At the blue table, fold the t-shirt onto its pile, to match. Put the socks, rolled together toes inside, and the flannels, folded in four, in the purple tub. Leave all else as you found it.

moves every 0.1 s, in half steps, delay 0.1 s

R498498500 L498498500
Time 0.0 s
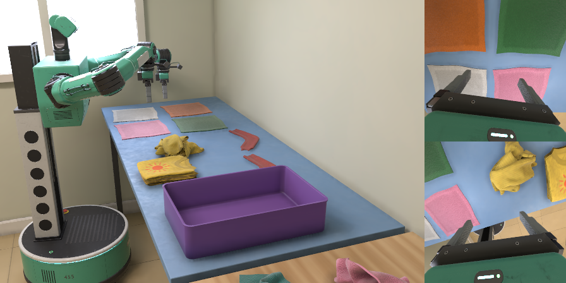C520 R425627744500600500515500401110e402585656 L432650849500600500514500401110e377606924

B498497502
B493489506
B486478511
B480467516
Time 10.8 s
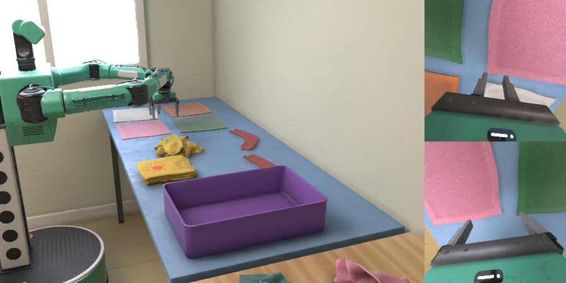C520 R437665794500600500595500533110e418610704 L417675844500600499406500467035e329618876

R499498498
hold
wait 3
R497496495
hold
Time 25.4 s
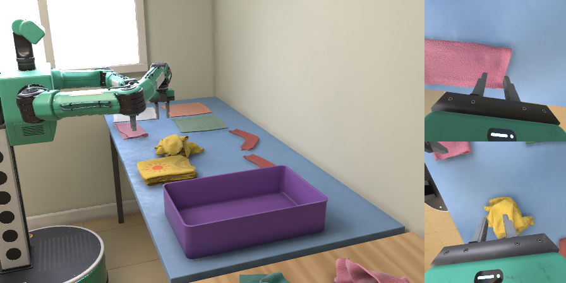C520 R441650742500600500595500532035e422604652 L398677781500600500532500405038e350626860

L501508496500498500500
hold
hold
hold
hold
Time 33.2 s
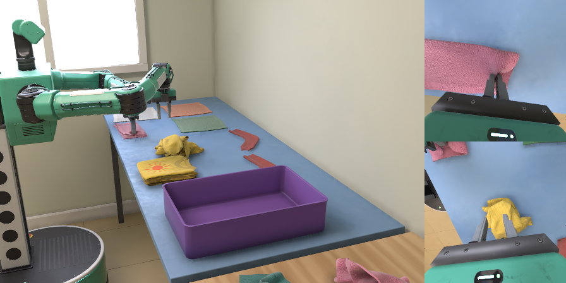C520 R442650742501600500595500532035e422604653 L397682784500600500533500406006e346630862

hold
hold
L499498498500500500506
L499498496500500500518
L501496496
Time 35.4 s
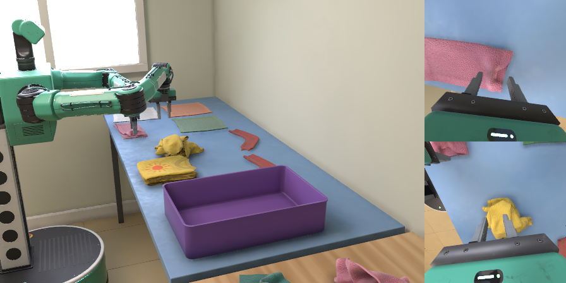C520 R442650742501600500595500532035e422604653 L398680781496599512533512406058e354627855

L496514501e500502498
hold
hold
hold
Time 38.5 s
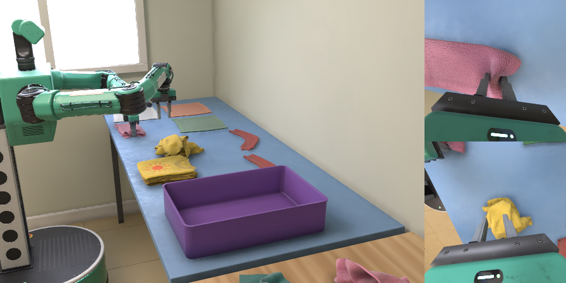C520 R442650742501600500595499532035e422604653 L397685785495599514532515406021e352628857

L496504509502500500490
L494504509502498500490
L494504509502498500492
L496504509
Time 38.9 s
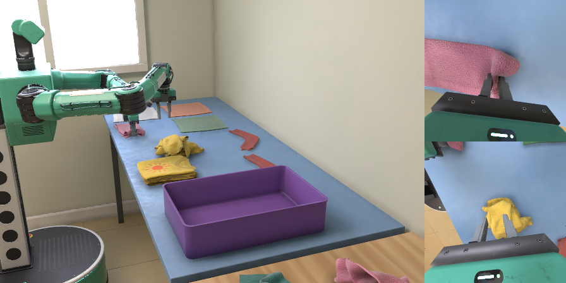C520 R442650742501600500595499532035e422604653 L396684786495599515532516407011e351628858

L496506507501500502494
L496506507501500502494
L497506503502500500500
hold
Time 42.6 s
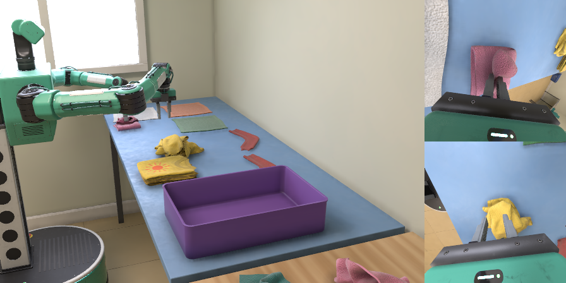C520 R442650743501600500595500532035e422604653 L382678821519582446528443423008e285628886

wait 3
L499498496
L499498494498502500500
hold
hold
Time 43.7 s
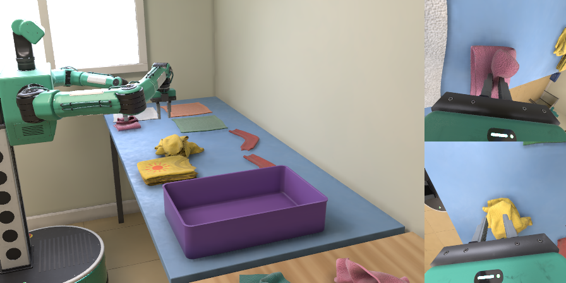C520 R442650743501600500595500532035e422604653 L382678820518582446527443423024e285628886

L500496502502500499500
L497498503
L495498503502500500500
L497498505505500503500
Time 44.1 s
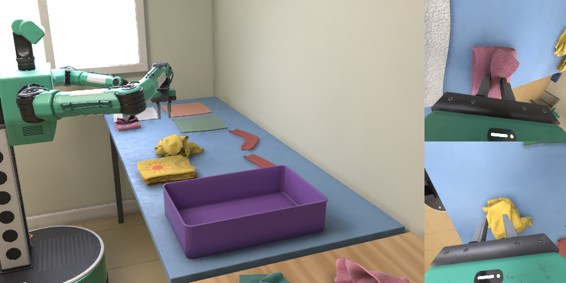C520 R442650743501600500595500532035e422604653 L381678821519583447527444422024e284628886

L496498509510500502500
L493500513512500503500
L491498519515500506500
L490498524517500506500
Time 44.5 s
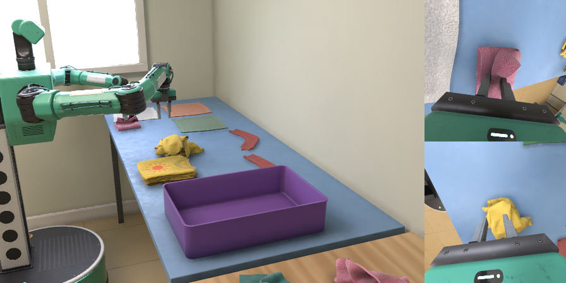C520 R442650743501600500595500532035e422604653 L380678825516587454528451417024e285627886

L490500526517500506500
L488500526517500506500
L490498524517500506500
L491496522517500506500
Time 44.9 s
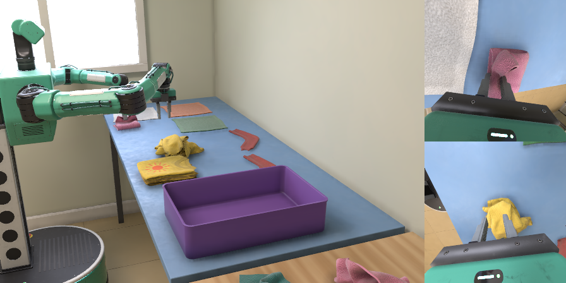C520 R442650743501600500595500532035e422604653 L378678831512593466530464412024e285626886

L491496519515500506500
L492496517515500506500
L492494517516500504500
L492492515514500503500
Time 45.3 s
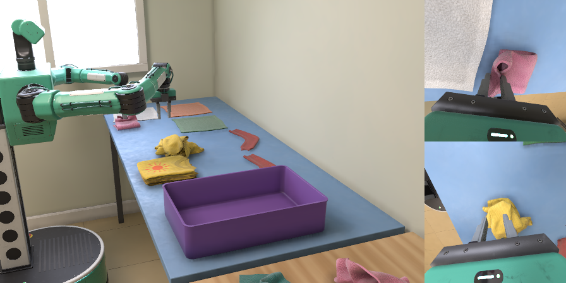C520 R442650743501600500595500532035e422604653 L377678835508597477532475408024e287625886

L495490513513500505500
L499482512513500505500
L504474511512500503500
L506466510512500503500
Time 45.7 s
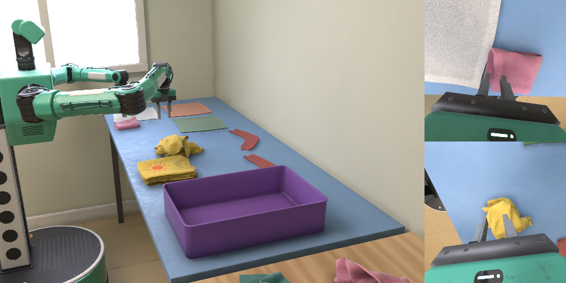C520 R442650743501600500595500532035e422604653 L376675838505599486532485407024e289624886

L508464508509500504500
L505476503505500503500
hold
hold
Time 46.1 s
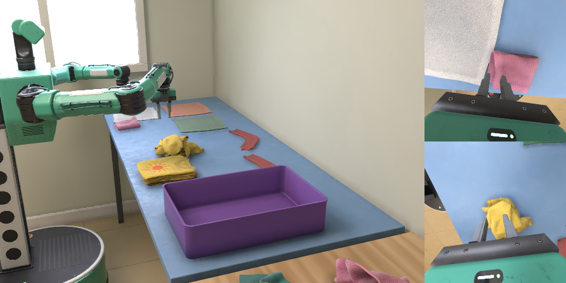C520 R442650743501600500595500532035e422604653 L378670840503599490533490406024e292623886

hold
hold
L493508494502500500503
L488518491502500500505
L484526490
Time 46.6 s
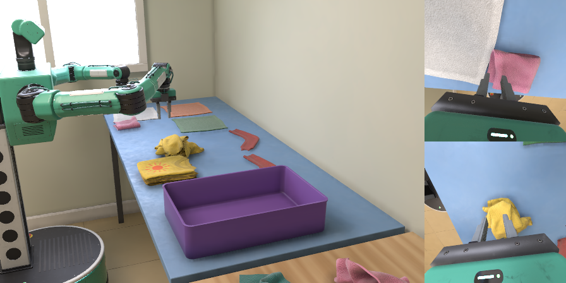C520 R442650743501600500595500532035e422604653 L377672839503600491532490406029e292623886

L484528490
L488532491502500499500e498500500
L491532494e498504500
L495528497e500510498
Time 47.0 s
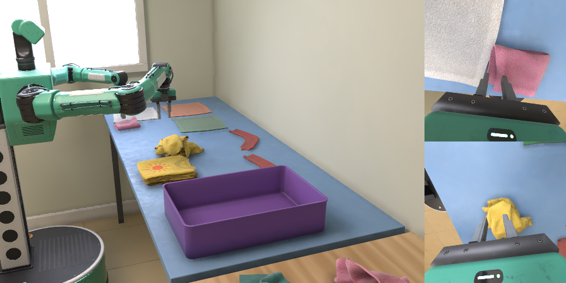C520 R442650743501600500595500532035e422604653 L374679838503600492532491406029e290624886

L497524497e505512497
L499514498e504504499
hold
hold
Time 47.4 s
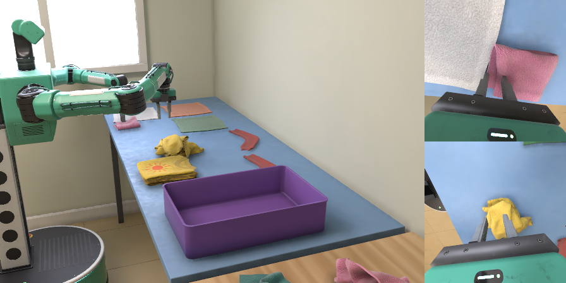C520 R442650743501600500595500532035e422604653 L374683837503600492532491406029e289625886

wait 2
L499500498
L499502498
L499504498
L500504498
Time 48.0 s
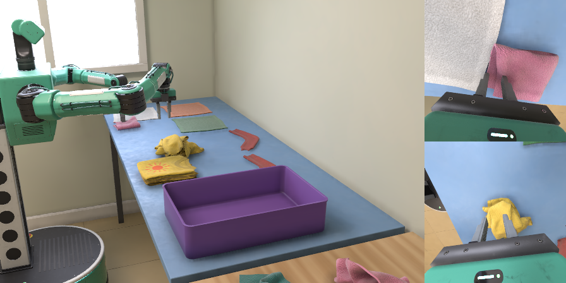C520 R442650743501600500595500532035e422604653 L374683837504600492532491406029e289625886

hold
L499502498
hold
L499502498500500500495
L499502496
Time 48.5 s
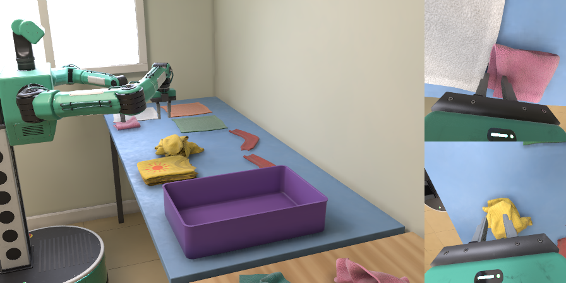C520 R442650743501600500595499532035e422604653 L374684837504600492532491406027e289625886

L501502494502500500490
L501502494
L499502494500500500497
L500502492
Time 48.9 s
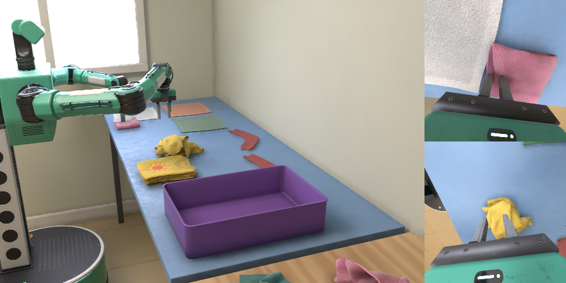C520 R442650743501600500595500532035e422604653 L374684836504600492532491406014e290626886

L499502494500498500495
L502502492
L502502492501500502497
hold
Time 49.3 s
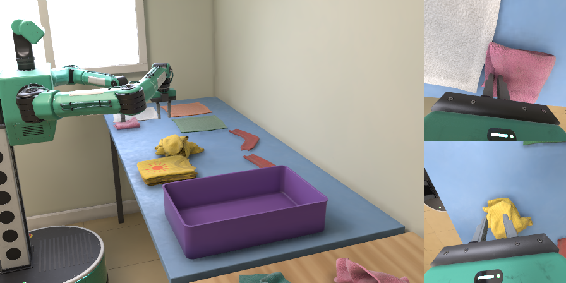C520 R442650743501600500595499532035e422604653 L375684835503600492533491406006e292626886

L499504494
hold
L499502496
L499502496500500500490
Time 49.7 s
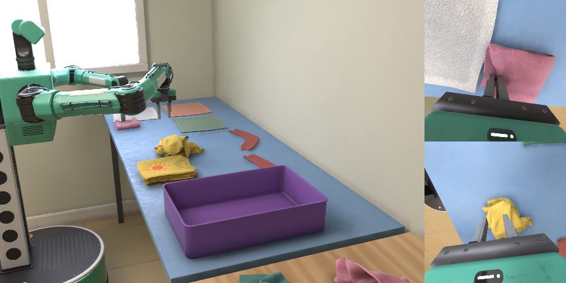C520 R442650743501600500595499532035e422604653 L375684835503600492533492406006e292626886

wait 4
L499504498
hold
L499502498
hold
L499504498
hold
hold
L499490496498500500500
L500480492494500499500
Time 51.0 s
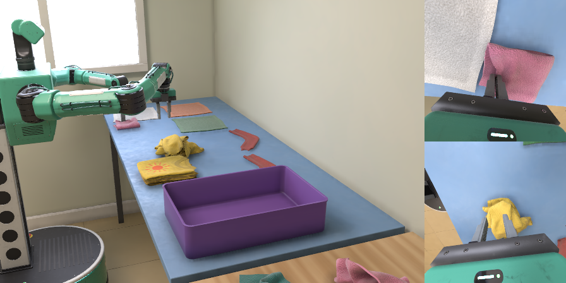C520 R442650743501600500595499532035e422604653 L375683834503600492533491406004e292626886

L503470486493500496500
L504464482491502496500
L505462479490502498500
L506462477490500498500
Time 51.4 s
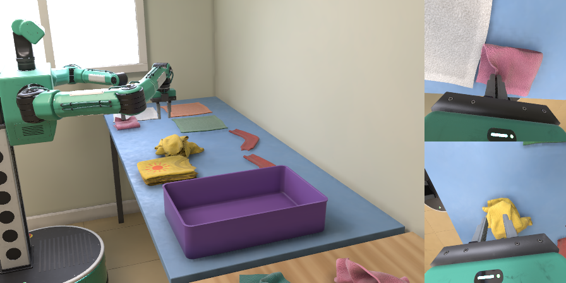C520 R442650743501600500595500532035e422604653 L376677832505599486532485406003e292625886

L506468475492500498500
L505476479495500497500
L503486486497500497500
hold
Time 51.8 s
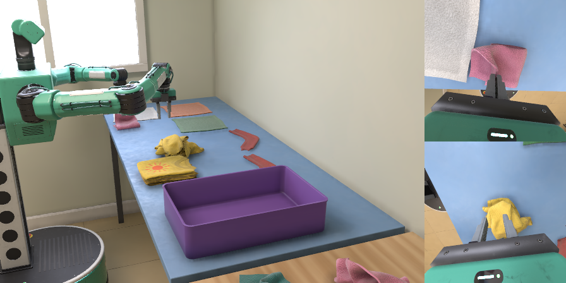C520 R442650743501600500595500532035e422604653 L377671827507598481532480407003e294624886

L499498498498500500500
hold
L499498498
L500490492502500500500
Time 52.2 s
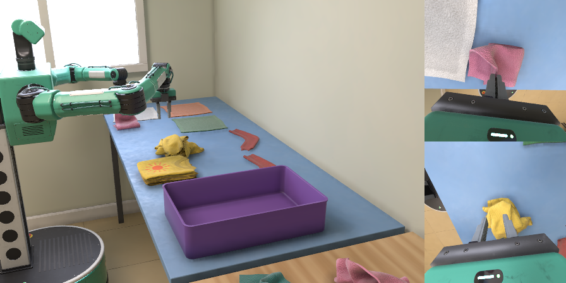C520 R442650743501600500595500532035e422604653 L377671827507598480532479407003e293624886

L503480486
L507472481504500501500
L508468477503500503500
L509468471505500503500
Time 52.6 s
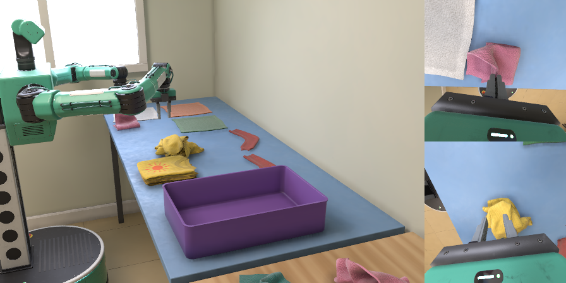C520 R442650743501600500595500532035e422604653 L378667824506598483532482407003e299623885

L510470467506500501500
L511476464508500502500
L511478462511500505500
L514482458513500505500e571490480
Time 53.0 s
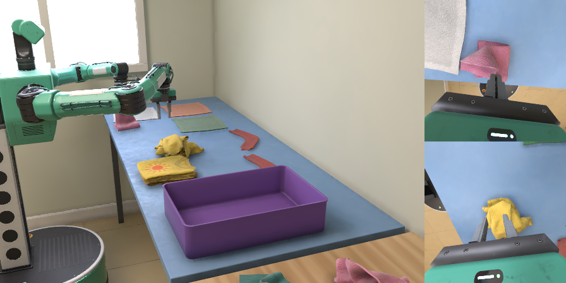C520 R442650743501600500595500532035e422604653 L381661817504599488532487406003e310622883

L515484454515500506500e576488475
L513490454513500505500e572490472
L513496456512500503500
L511502462
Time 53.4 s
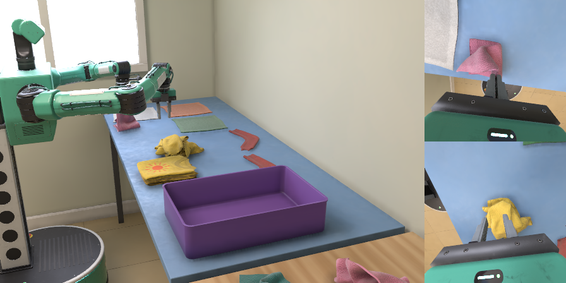C520 R442650743501600500595500532035e422604653 L384658808500600498533498405003e325620877

L510506467
L507510473
L506512477
L503506486
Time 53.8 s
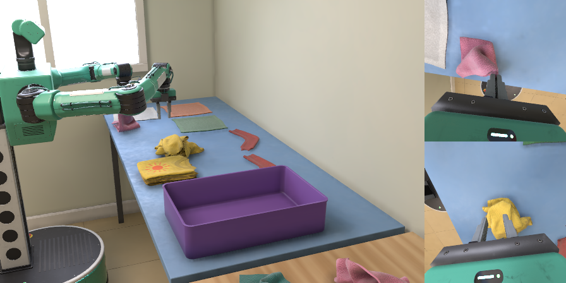C520 R442650743501600500595499532035e422604653 L387660801500600500533500405003e331621874

L499500496
hold
L498498500
hold
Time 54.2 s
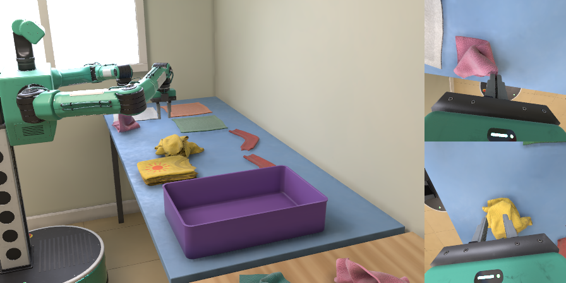C520 R442650743501600500595499532035e422604653 L387661800500600499533499405003e331622874

hold
hold
L498500501
hold
L498498500
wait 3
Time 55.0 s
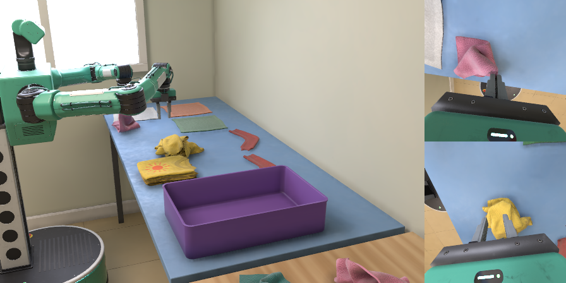C520 R442650743501600500595500532035e422604653 L387661800500600499533499405003e331622874

hold
L495498511498500500500
L491498522496500499500
L487498528493500496500
L487498530491500496500
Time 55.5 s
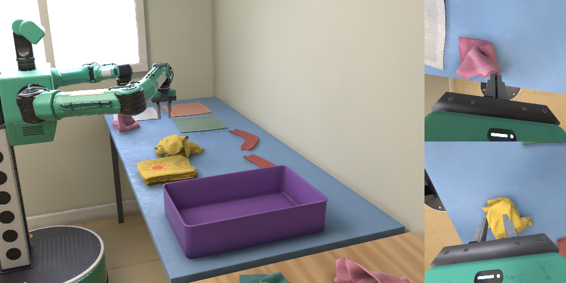C520 R442650743500600500595500532035e422604653 L386661805501600496533496406003e326622877

L486498532491500496500
L486500534489500495500
L486504534485500494500
L486510534483500494500
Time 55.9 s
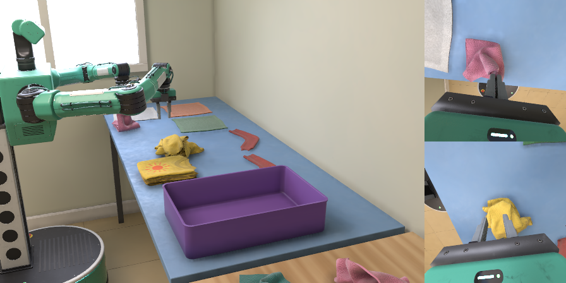C520 R442650743501600500595500532035e422604653 L383661812505599487532486406003e313623882

L486516534483500494500
L486520532481498493500
L489524530481498493500
L490524526481500493500
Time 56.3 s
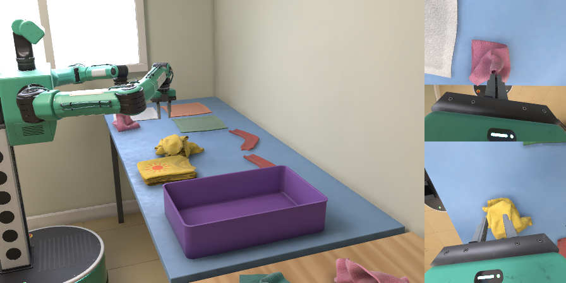C520 R442650743501600500595500532035e422604653 L380666819509596473532472410003e298625885

L490524524483500494500
L491524522483500494500
L491526519483500494500
L492526517485500494500
